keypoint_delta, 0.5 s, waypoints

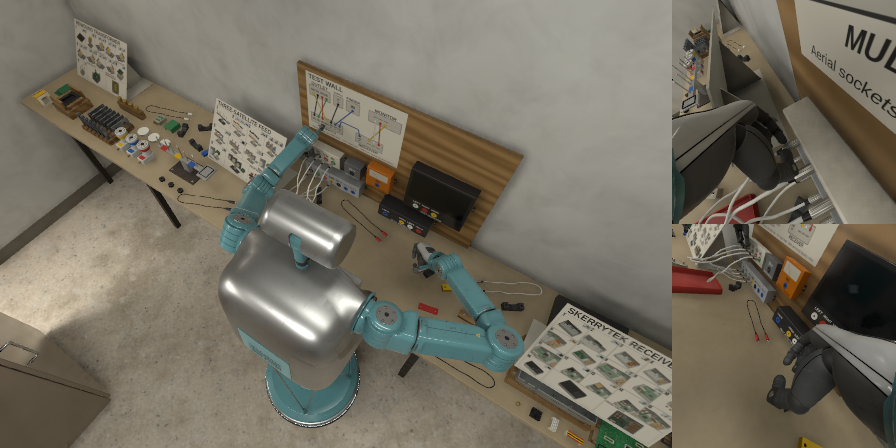R 287 1237 625, -26 97 1, 3 0 100, 10, tips 18 29 106, 18 65 108, 6 43 74. L -110 1250 1150, 38 92 13, 81 -26 -53, 4, tips 17 -33 105, 18 -59 109, 7 -45 63. Base. Camera 1418, 0 84 54, 100 -1 0

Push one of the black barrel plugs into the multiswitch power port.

R500500500500500504499500495t500500500i500500500m500500500 L452469424503500478500502494t500504501i499495499m500501511 B500500500
